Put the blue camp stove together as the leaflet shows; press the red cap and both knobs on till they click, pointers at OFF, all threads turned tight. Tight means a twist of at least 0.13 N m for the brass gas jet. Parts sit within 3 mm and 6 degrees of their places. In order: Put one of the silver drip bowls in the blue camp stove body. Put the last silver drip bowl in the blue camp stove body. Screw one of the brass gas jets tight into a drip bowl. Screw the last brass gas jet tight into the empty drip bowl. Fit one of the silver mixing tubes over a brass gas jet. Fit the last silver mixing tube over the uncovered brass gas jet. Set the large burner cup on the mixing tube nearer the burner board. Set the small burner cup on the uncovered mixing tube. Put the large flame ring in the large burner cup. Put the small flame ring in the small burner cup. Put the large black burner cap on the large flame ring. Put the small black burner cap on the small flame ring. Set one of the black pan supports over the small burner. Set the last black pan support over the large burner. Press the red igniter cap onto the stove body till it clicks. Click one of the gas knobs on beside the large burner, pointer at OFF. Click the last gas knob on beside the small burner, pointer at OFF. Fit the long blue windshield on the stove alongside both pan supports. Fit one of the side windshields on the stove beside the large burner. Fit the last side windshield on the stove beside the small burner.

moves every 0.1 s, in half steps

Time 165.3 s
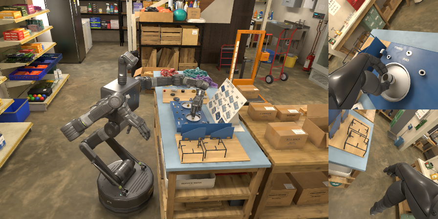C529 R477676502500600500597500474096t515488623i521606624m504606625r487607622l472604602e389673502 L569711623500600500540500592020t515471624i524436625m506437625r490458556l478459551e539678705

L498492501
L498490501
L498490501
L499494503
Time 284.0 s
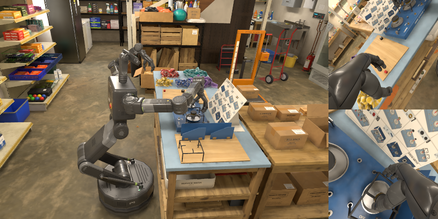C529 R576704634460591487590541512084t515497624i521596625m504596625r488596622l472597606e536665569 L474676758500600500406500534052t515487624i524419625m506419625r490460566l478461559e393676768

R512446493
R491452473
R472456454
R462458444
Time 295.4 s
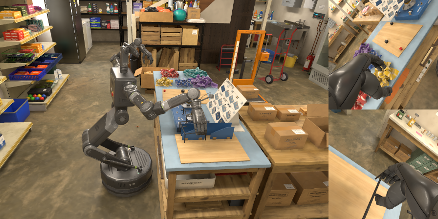C529 R569686537512599512521509403046t514516623i521580624m504574624r488577621l473589609e489674564 L468676808500600501406500535052t515487624i524419625m506419625r490460566l478461559e387676819

R501460630501468502500
R501476634501466502500
R501488637501462502500
R502494639501460502500
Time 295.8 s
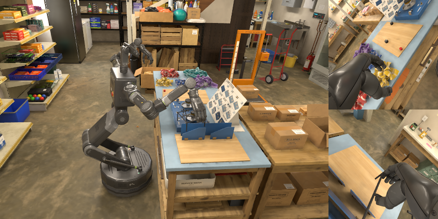C529 R569680562509599513542508410046t514516623i521580624m504574624r488577621l473589609e489674564 L468676808500600500406500535052t515487624i524419625m506419625r490460566l478461559e387676819

R502496639502458503500e515494510
R503496638501458502500e520492514
R503496638503456501500e525488515 Le497498499
R503498641503456501500t501531493r500496500l500496501
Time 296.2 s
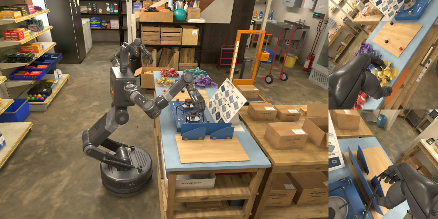C529 R569680589505599515566508425046t514516623i521580624m504574624r488577621l473589609e493673566 L468676808500600500406500535052t515487624i524419625m506419625r490460566l478461559e386675819

R502496639501456502500
R503496638501456502500
R503496638501456502500
R502496636501456502500e550486540
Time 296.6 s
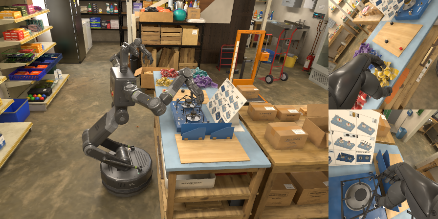C529 R569679617500599516585508448046t514516623i521580624m504574624r488577622l472588609e502671573 L468676808500600500406500535052t515487624i524419625m506419625r490460566l478461559e386675819

R501496634501456502500e551482546
R501494634501458502500
R501494637501460502500
R501496634500464500500
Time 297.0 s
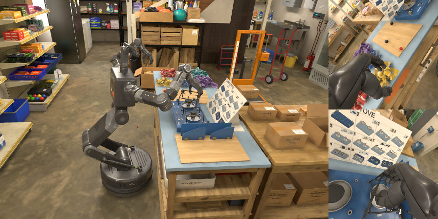C529 R569679644494599515596509475046t514516623i521580624m504574624r488577622l472588609e512668583 L468676808500600500406500535052t515487624i524419625m506419625r490460566l478461559e387676819

R501502634502466499500
R501508634502466499500
R501524630501468502500
R500542621500472500500
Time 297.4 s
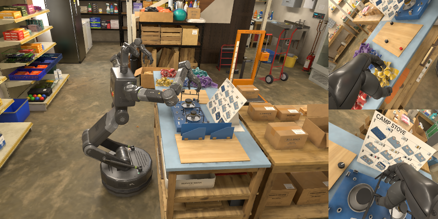C529 R569681670491599514600509498046t514516623i521580624m504574624r488577622l472588609e522667598 L468676808500600500406500535052t515487624i524419625m506419625r490460566l478461559e387676819

R499564596500478500500
R501576567502484499500t502531493m500496499r500495499 L499498498
R500570535
R498548513500496500500
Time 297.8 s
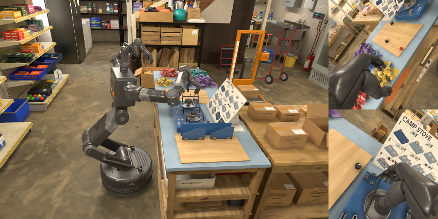C529 R570695686489599513599509510046t515516623i521580624m504574624r487577621l472588609e526672606 L468676809500600500406500535052t515487624i524419625m506419625r490460566l478461559e387676819

R497522499
R498506497500500500500
hold
hold
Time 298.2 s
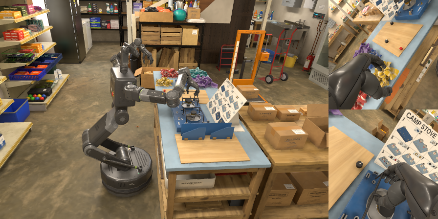C529 R570698686489599513599509510046t515516623i521580624m504574624r487577621l472588609e526674605 L468676809500600500406500535052t515487624i524419625m506419625r490460566l478461559e387676819

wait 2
R500496496
R499496494
R499496494
hold
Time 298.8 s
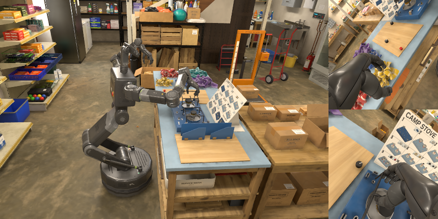C529 R569698686489599513599509510046t515516623i521580624m504574624r487577621l472588609e526674605 L468676809500600500406500535052t515487624i524419625m506419625r490460566l478461559e387676819

hold
R498510497497498499500
R497524495495498499500
R497534495492498498500
R499530494492498498500
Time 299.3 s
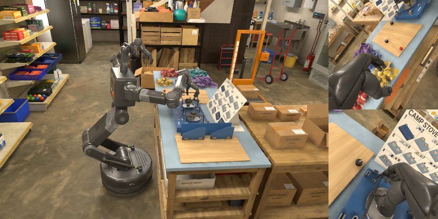C529 R569702685490599510599509511046t515516623i521580624m504574624r487577621l472588609e526675605 L468676809500600500406500535052t515487624i524419625m506419625r490460566l478461559e387676819

R498518497
hold
hold
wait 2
R501498497
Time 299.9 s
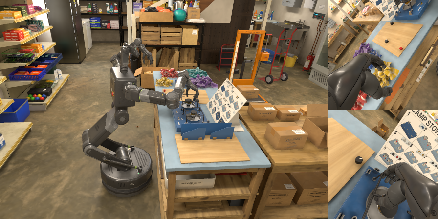C529 R569705685491599508599508512046t515516623i521580624m504574624r487577621l472588609e526676605 L468676809500600500406500535052t515487624i524419625m506419625r490460566l478461559e387676819

R499502498l501498501
R499506498
R499510498
R501510497l501499500
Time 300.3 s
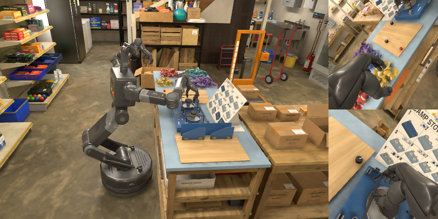C529 R569707685491599508599508512046t515516623i521580624m504574624r487577621l473589609e526677604 L468676809500600500406500535052t515487624i524419625m506419625r490460566l478461559e387676819

R499510498
R499510498
R498510497
R498508497
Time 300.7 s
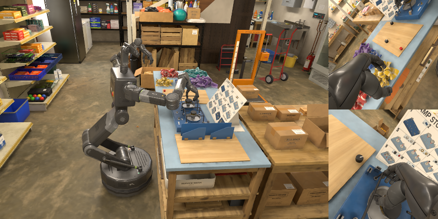C529 R569709685491599508599508512046t515516623i521580624m504574624r487577621l473589609e526678604 L468676809500600500406500535052t515487624i524419625m506419625r490460566l478461559e387676819

R499508498
R499508498
R499508498
hold
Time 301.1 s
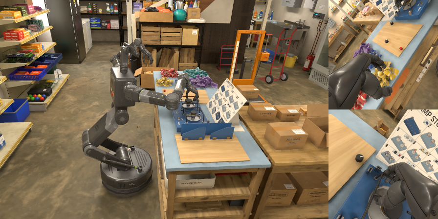C529 R569710685491599508599508512046t516516623i521580624m504573624r487577621l473589609e526678604 L468676809500600500406500535052t515487624i524419625m506419625r490460566l478461559e387676819

R499498498
Rt500531494l500499500
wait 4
Rt499523496i500484498m500498499r500497500l499500500
R499498498503498501500t500507500i500495500m500499500r500499500l499500500
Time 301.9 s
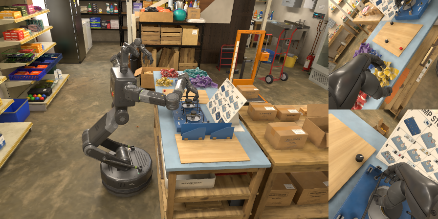C529 R569710685491599508599508512046t515515624i521580624m504573624r487577621l473589609e526678604 L468676809500600500406500535052t515487624i524419625m506419625r490460566l478461559e387676819

Rt500499500i500501500m500501500r500501500l500501500
Rt500499500i500501500m500502500r500502500l500502499
Rt499500500i500501500m500502500r500502500l500503499
Rt500499500i500501500m500503500r500503500l500503499
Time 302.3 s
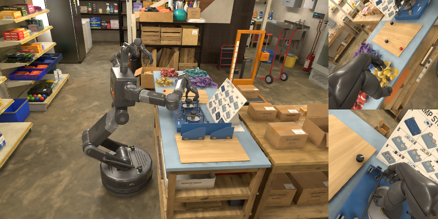C529 R569710685491599509599508513052t516512624i521583625m504575624r487578621l473589609e526678604 L468676809500600500406500535052t515487624i524419625m506419625r490460566l478461559e387676819

Rt500495500i500505500m500509500r500508500l500507497
Rt499488500i500512500m500515501r500513500l500509496
Rt499488500i500513500m500514501r500512500l500508496
Rt500494500i500506500m500509501l499506497
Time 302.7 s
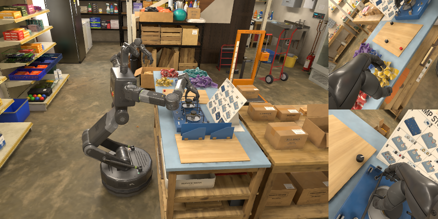C529 R569710685491599509599508513075t515502624i521594625m504589625r487591622l473596606e526678604 L468676809500600500406500535052t515487624i524419625m506419625r490460566l478461559e387676819

Ri500499500l499503499
Rl499501500
Rl499500500
Rl500498501
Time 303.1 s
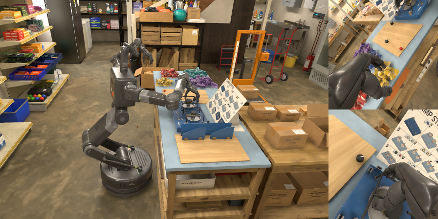C529 R569710685491599509599508513077t515501624i521593625m504592625r487593622l472597606e526678604 L468676809500600500406500535052t515487624i524419625m506419625r490460566l478461559e387676819

Rl500497501
hold
hold
hold
hold
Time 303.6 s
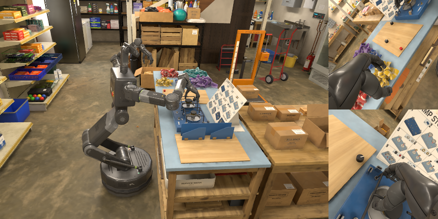C529 R569710685491599509599508513077t515501624i521593625m504592625r487593622l472594607e526678604 L468676809500600500406500535052t515487624i524419625m506419625r490460566l478461559e387676819

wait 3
R499496498
R499484498
R499470498
R499456498
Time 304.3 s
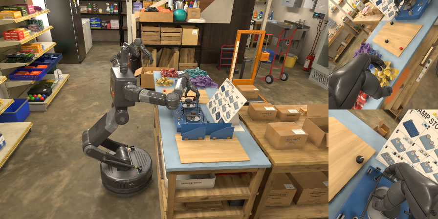C529 R569706685490599509599508513077t515501624i521593625m504592625r487593622l472594607e526677604 L468676809500600500406500535052t515487624i524419625m506419625r490460566l478461559e387676819

R500446496
R501438497
R501434497
R499438498
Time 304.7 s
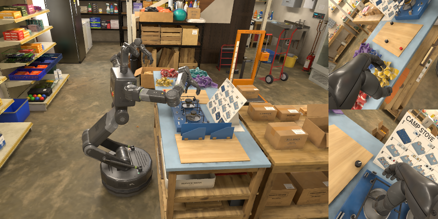C529 R569695685490599509599508513077t515501624i521593625m504592625r487593622l472594607e526672606 L468676809500600500406500535052t515487624i524419625m506419625r490460566l478461559e387676819

R498452497
R499472498
hold
hold
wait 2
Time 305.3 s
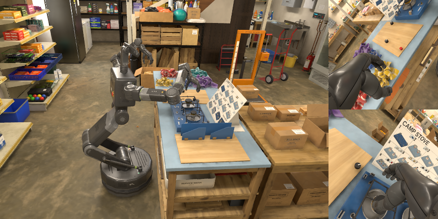C529 R569690685490599509599508513077t515501624i521593625m504592625r487593622l472594607e527669607 L468676809500600500406500535052t515487624i524419625m506419625r490460566l478461559e387676819

Rt500498501i501502501m500502500r500498500
Rt500494501i501507501m501505501r500479496l501492503
Rt500490499i502510500m501510500r501459480l504465500
Rt500490498i502509499m502511500r502453457l507446479
Ri502506498m502509499r503469454l506455454
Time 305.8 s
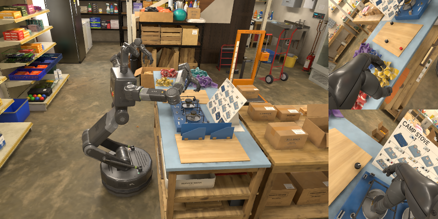C529 R569690685491599509599508513096t515491624i523603625m505602626r488552601l477558606e527669607 L468676809500600500406500535052t515487624i524419625m506419625r490460566l478461559e387676819

Rm501505500r501488467l502481455
Rr501498486l499499474
Rr500500495l499503493
Rr500500498l500501497
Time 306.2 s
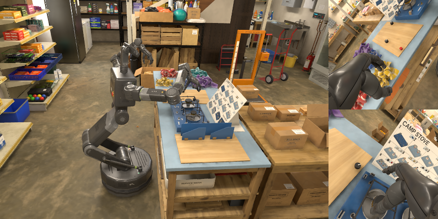C529 R569690685491599509599508513096t515488623i524602625m506607625r490540568l478539561e527669607 L468676809500600500406500535052t515487624i524419625m506419625r490460566l478461559e387676819

Ri500504499r500500498l501500498
hold
hold
hold
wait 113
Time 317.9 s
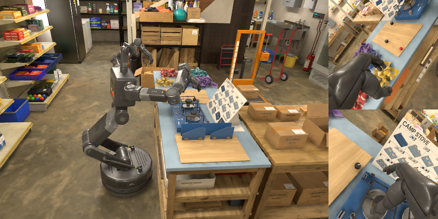C529 R569690685491599509599508513096t515488623i524606624m506607625r490540566l479539560e527669607 L468676809500600500406500535052t515487624i524419625m506419625r490460566l478461559e387676819

R492500507t500509502i500494501m500496500
R483506522499498498500t500515502i500488501m500490500
R465514547499494498500t500516501i500486501m500488500
R452522568499492498500t500512500i500488500m500488500
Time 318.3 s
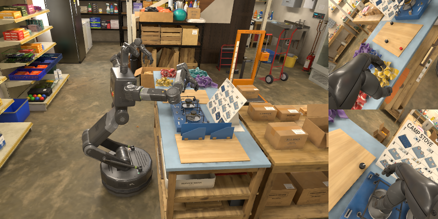C529 R565692691491599508599508515076t515503625i524592626m506596625r490540566l479539560e527670610 L468676808500600500406500535052t515487624i524419625m506419625r490460566l478461559e387676819

R443526583499488498500t500510500i500489500m500488500
R439528588496486498500t500512500i500489500m500488500
R435528590496484498500t500515500i500489500m500488500
R435528590498482497500i500488500m500488500
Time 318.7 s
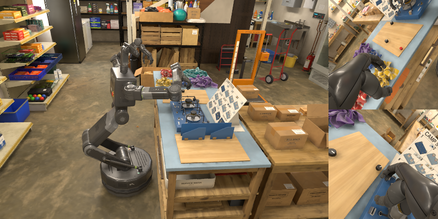C529 R553697709492600505597506524047t515518625i523579626m506581626r490540566l479539560e531670622 L468676809500600500406500535052t515487624i524419625m506419625r490460566l478461559e387676819

R436530592498480497500t500502500i500495500m500488500
R435530590498480497500t500502500i500495500m500495500
R436528592500480496500t500499500i500499500
R435528590500480496500t500509498i500494499m500498499r500501499l500500499
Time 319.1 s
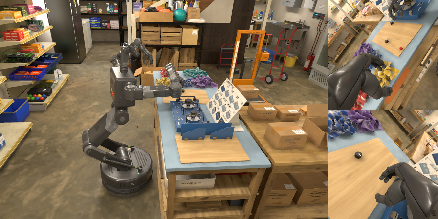C529 R540704728494600503593504537038t515520625i523573626m506574626r490540566l479539560e532671638 L468676809500600500406500535052t515487624i524419625m506419625r490460566l478461559e387676819

R435526590500480496500t500502500i500498500m500498500r500501500l501500500
R435528590498480497500t500506499i500496499m500496499r500500499l500500499
R436528592500482496500t500498500i500501500m500499500r500500501l500500501
R435528590500482496500t500498500
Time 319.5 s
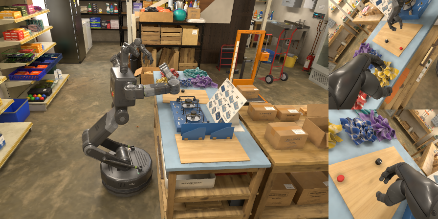C529 R528710746497600501587502549031t515525624i523570625m506571625r490540566l479539559e530672655 L468676809500600500406500535052t515487624i524419625m506419625r490460566l478461559e387676819

R435528590500484496500
R436528587500484496500
R444532578501488497500e466492576
R455534562501492497500
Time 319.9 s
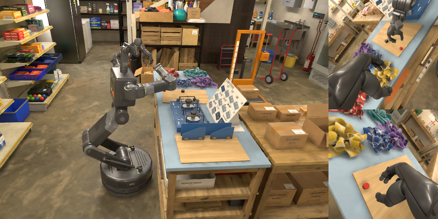C529 R516716763499600499582501557033t515523624i524571625m506571625r490540566l479539560e524673672 L468676809500600500406500535052t515487624i524419625m506419625r490460566l478461559e387676819

R473532537501496497500
R486526515502496499500
R495514503
hold
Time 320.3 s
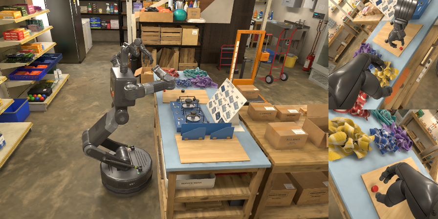C529 R513721767500600500581500559033t515523624i524571625m506571625r490540566l479539560e522674677 L468676809500600500406500535052t515487624i524419625m506419625r490460566l478461559e387676819

hold
R499498498
hold
R501506497
R501516497
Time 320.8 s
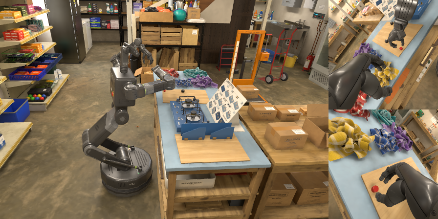C529 R513721767500600500581500559033t515523624i524571625m506571625r490540566l479539560e522674677 L468676809500600500406500535052t515487624i524419625m506419625r490460566l478461559e387676819

R498528497
R498536497
R499536498t500505500i500496500m500495500
R501528497t500510500i500490500m500489500
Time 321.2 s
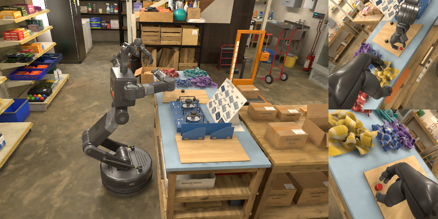C529 R513728767500600500581500559032t515523624i524570625m506570625r490540566l479539560e522677677 L468676809500600500406500535052t515487624i524419625m506419625r490460566l478461559e387676819

R499516498t500511500i500489500m500489500
Rt500510500i500490500m500495500
Rt500498500i500498500m500498500
Rt501507497i499497498m500496498r500500498l500500499
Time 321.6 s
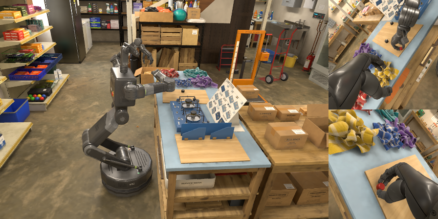C529 R513730767500600500581500559015t515531625i524561626m506561625r490540566l479539560e522678677 L468676809500600500406500535052t515487624i524419625m506419625r490460566l478461559e387676819

Rt502518493i498492496m500491495r500500497l501500497
Rt503527489i498488495m499488494
Rt503525490r500500497l501500497
R501496497i498488496r500500497l501500497
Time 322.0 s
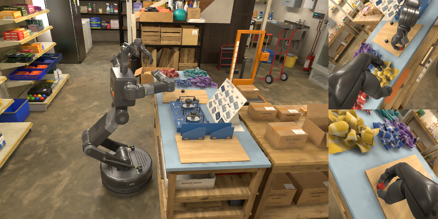C529 R513730767500600500581500559012t515533623i524561625m505560624r490540563l479539557e522679677 L468676809500600500406500535052t515487624i524419625m506419625r490460566l478461559e387676819

R501488497r500500497
R501476495500502500500i498487496r500500497l500500498
R503462475500508500500t503523491r500500497l500500498
R510456450500518500500
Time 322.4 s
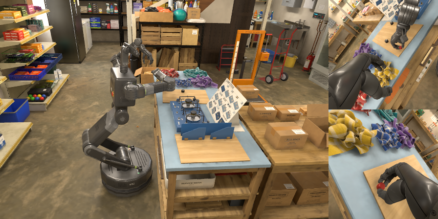C529 R513727766500600500582500558012t515534623i524561625m505560624r490540560l479539554e522677676 L468676809500600500406500535052t515487624i524419625m506419625r490460566l478461559e387676819

R518460413500530500500i497487495r500501497l500501498
R523470383500540500500
R528476367500548500500
R528478364500554500500e522460424
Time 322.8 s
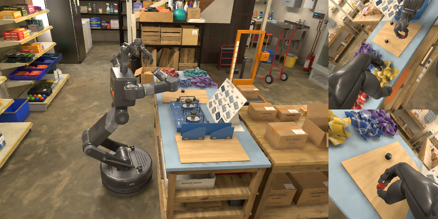C529 R518720746500600501593500536012t515533623i524561625m505560624r490541557l479540552e528672663 L468676808500600500406500535052t515487624i524419625m506419625r490460566l478461559e387676819

R527482365498558501500r499501499l500501499e512436427
R527480365497564499500e502410429
R527480365497566499500e489400432 Le500500500
R527480365498570501500t502523491r500502499e478392432
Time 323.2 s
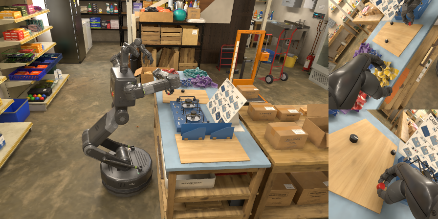C529 R523717720501600501600499495012t515533623i524561625m505560624r490542556l478541551e529657648 L468676809500600500406500535052t515487624i524419625m506419625r490460566l478461559e387676819

R527480362498570501500e471402429
R529480361498572501500e471422424
R527480362498570501500e470438422
R527480362498570501500e471454417
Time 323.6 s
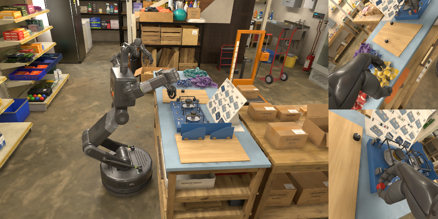C529 R529714693501600501587500450012t515533623i524561625m505560624r490543556l478541551e523641633 L468676809500600500406500535052t515487624i524419625m506419625r490460566l478461559e387676819

R527480362498566501500e475476408
R528482364498562501500e477496399
R530484363498556501500e474510394
R529488366498552501500e471518394
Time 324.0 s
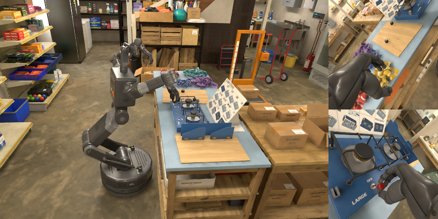C529 R534710667500600501558500419012t515533623i524561625m505560624r490543556l478541551e518639612 L468676809500600500406500535052t515487624i524419625m506419625r490460566l478461559e387676819

R525504378498544501500e473526404
R520520397498534501500
R514534431498522501500
R507534465
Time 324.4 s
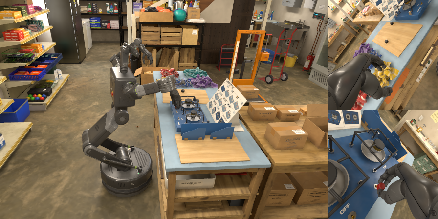C529 R538713647500600501537501407012t515533623i524561625m505560624r490543556l478541551e514645597 L468676808500600500406500535052t515487624i524419625m506419625r490460566l478461559e387676819

R503522489i497486494l500501500
hold
hold
hold
